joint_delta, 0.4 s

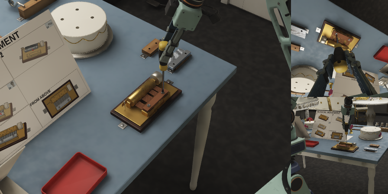R joints -2 35 -22 96 40 51 85, 586 -58 999, 19 26 -95, -80 60 0, 32. Torso joints 403. Base. Camera -134 626 1859, 52 -44 -73, -64 -77 1

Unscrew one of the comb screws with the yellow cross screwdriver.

R385550421422363554668470 B500500500
